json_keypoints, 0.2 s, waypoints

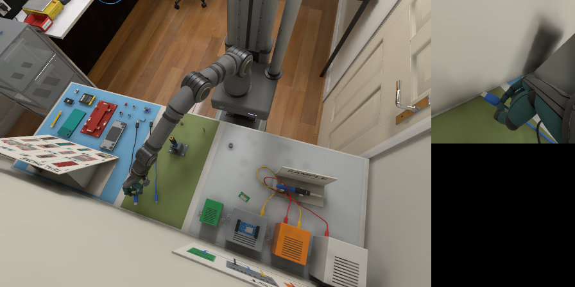R 697 -261 40, 46 23 -86, 44 -90 0, 0, tips 15 32 91, 16 46 92, 6 37 53. Base. Camera 696 152 900, -34 -17 -92, -30 95 -7
{"arm": {"points": [642.2, -288.5, 142.5, 693.0, -252.0, 39.6, 701.8, -270.0, 39.5], "thumb": [14.8, 32.1, 90.6], "index": [15.7, 45.6, 92.2], "middle": [5.5, 37.5, 52.9]}, "base": [0.0, 0.0, 0.000]}

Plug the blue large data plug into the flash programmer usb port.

{"arm": {"points": [625.0, -272.1, 153.8, 676.0, -236.0, 50.9, 684.9, -254.6, 50.9], "thumb": [15.1, 38.1, 88.2], "index": [16.8, 39.5, 88.9], "middle": [5.5, 37.5, 53.1]}, "base": [0.1, -0.8, 0.000]}
